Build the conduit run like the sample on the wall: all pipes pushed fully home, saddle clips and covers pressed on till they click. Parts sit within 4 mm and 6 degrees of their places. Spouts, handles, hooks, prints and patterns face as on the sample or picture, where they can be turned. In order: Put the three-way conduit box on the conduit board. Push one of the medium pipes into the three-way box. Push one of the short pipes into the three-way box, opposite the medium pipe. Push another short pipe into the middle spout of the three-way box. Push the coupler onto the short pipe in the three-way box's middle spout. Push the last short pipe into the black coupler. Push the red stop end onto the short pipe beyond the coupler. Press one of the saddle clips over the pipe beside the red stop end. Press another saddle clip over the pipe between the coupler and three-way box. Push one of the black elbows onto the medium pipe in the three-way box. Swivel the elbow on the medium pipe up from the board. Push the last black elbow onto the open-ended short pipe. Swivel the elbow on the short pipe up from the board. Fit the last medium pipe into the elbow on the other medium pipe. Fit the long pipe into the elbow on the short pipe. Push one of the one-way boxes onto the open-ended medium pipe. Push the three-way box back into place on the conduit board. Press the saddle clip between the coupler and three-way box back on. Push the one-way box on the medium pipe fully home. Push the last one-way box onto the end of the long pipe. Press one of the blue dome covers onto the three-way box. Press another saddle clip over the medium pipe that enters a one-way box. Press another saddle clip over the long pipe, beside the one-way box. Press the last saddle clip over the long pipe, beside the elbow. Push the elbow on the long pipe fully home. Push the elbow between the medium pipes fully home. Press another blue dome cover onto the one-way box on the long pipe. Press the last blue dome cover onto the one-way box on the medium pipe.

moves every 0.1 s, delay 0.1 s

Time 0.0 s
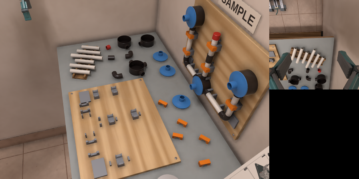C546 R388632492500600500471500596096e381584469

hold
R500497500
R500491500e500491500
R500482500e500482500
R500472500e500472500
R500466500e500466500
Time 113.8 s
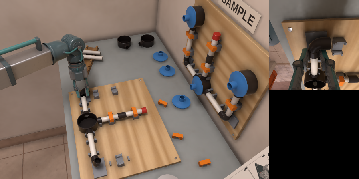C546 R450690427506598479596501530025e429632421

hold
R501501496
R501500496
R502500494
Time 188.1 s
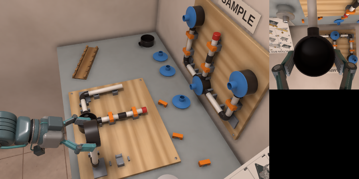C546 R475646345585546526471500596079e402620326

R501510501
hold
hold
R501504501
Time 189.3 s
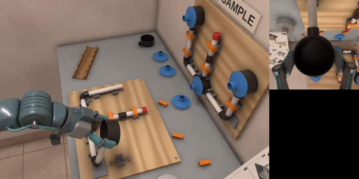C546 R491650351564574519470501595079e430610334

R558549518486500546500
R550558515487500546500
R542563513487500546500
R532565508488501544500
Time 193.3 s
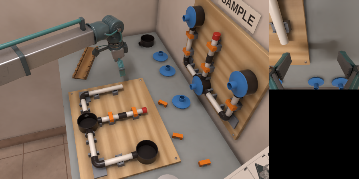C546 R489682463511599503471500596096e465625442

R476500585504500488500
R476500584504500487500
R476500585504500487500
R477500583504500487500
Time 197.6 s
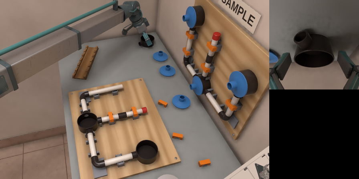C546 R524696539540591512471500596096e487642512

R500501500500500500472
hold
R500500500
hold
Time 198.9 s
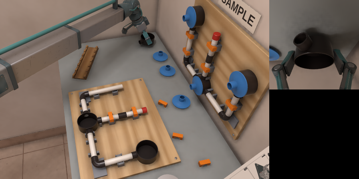C546 R524692539541591512471500596079e487638511

R487469434500507500500
R485482421500508500500
R483491417500509500500
R483496415500509499500
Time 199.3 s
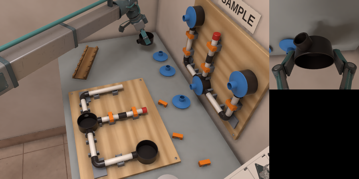C546 R521682520541591510477500597079e483629495

R483498415500509499500
R483500415500509499500
R483500415500509500500
R483500415500509500500
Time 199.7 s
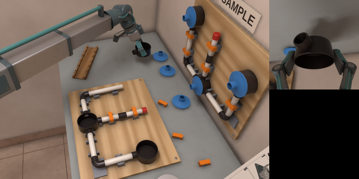C546 R516681493543590506487499599079e476628470

R483500415500509499500
R483502416500509499500
R484505420500509499500
R486509433499507499500
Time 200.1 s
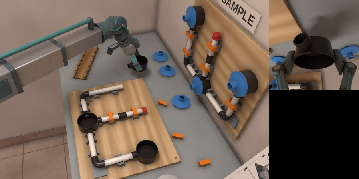C546 R511681466544590502497499600079e469628446

R489512450499505500500
R494516471499503500500
R497518486500502500500
R499515496
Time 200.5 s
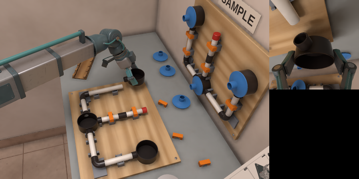C546 R508684447544590499503499600079e465631430

R500509499
hold
hold
hold
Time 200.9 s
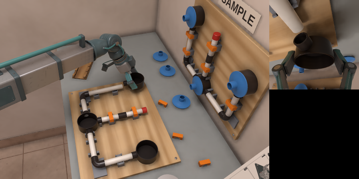C546 R508688446544590499504499600079e465634429

R500503500
R500505500
R500508500
R499508500
R498507500
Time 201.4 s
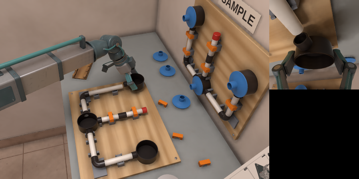C546 R508690446544590499504499600079e465635429

R497505499
R496503499
R496502499
R495501499
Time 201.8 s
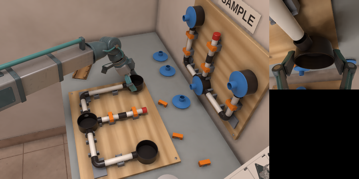C546 R507691446545590499504499600079e464637429

R494500498
R495497498500500499500
R496493499501500497500
R498491500501500496500
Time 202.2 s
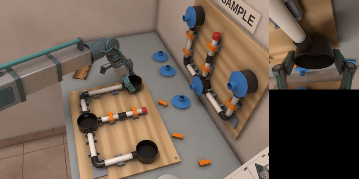C546 R505691445545589499504499600079e462637428

R498488500502500495500
R497478499503500490500
R494465498505500484500
R488448496507500475500
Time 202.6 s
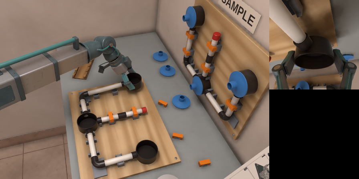C546 R505686445551586501504496600079e459635427

R481435494508500468500
R472430492507501464500
R465430491506502462500
R457434489506503461500
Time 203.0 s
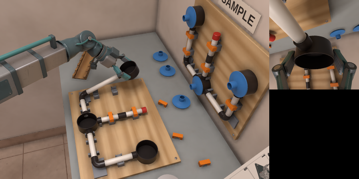C546 R499667443577564507502487599079e442629421

R451439487506504461500
R445445485506505461500
R440451483506506461500
R435459481507506461500
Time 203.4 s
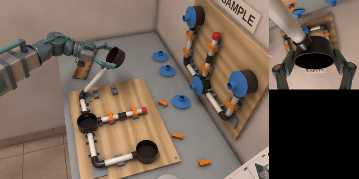C546 R484648439596526506499479598079e419629415

R432465480508506461500
R433474481508506464500
R438482483508506468500
R449490486507505474500
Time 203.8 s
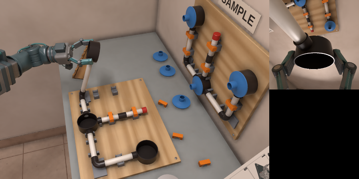C546 R463637432599486500496472596079e399638410

R462495489505504481500
R477501493503503488500
R489504496
R496505498
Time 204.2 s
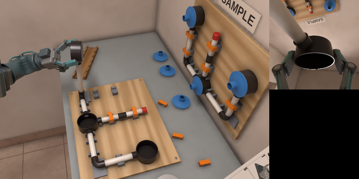C546 R451635428594465495493467594079e390647409

hold
R500504500
hold
hold
R501506500
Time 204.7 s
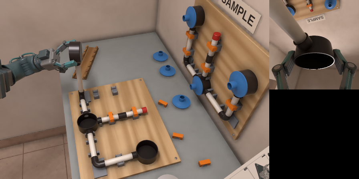C546 R450636428593464494493467594079e390649409

R501508500
R501511500
R500512500
R501513500501500502500
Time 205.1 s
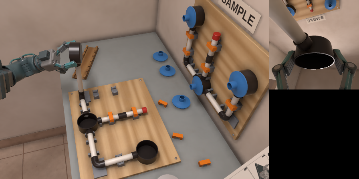C546 R450637428593463494493467594079e390649409

R501512500
R501510500
hold
hold
hold
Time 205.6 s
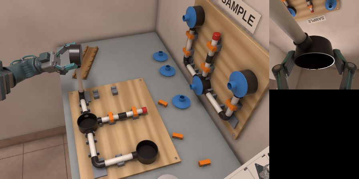C546 R450639428593464494493466594079e390651409

R501504502499501502500
R503501503498500503500
R514500507497498509500
R529501510495495516500
R549506513495492526500
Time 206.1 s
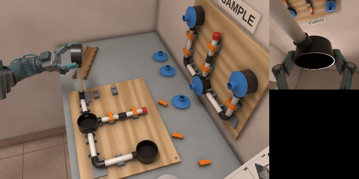C546 R452639429595468495494467594079e390650409

R565514515495490535500
R575526517495489541500
R577537518495489545500
R573548519496489546500
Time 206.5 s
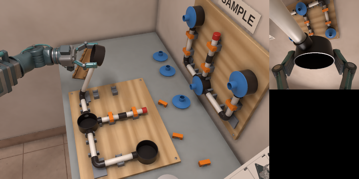C546 R472644434600505505496472596079e402638409

R566556519496490546500
R557564517498491546500
R549571514499492547500
R538575512497494545500
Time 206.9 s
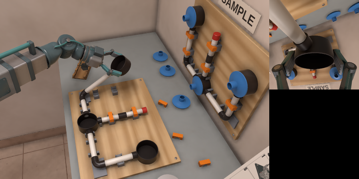C546 R493662439584553512500477597079e427630412

R527574511494496542500
R516564510489497534500
R508551508486499525500
R503536505486499516500
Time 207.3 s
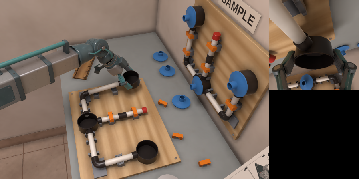C546 R502685443553584509505486599079e453633419

R501524503488500510500
R500514501492500506500
hold
hold
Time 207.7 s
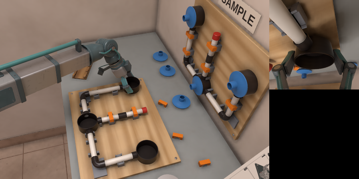C546 R503693444543590498505499600079e461638427

hold
hold
R500500500500500500513
hold
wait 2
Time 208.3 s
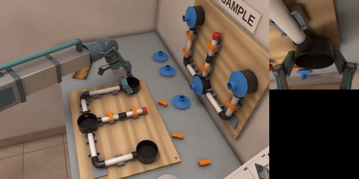C546 R503693444542591498505500600081e461638427

hold
hold
R500497500
R500490500
R500480500
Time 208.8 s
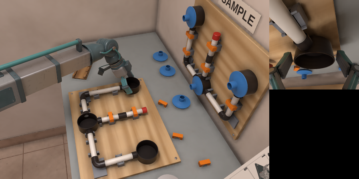C546 R503693444542591498505500600092e461638427

R500471500
R505468504501502501500
R514472510502506503500
R528481520504511505460
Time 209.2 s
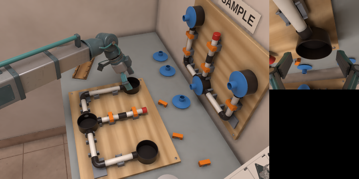C546 R503685444542591498505500600092e461631427

R543488531505517508460
R555494540506522511460
R563497545506526512500
R567499548506528513460
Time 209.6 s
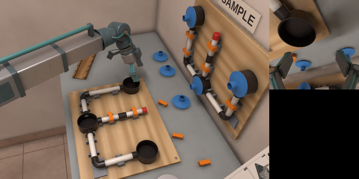C546 R514680452535594496521496598087e476626437

R567502548505529512466
R565505547504528512500
R560509543503526511500
R550513536502521509500
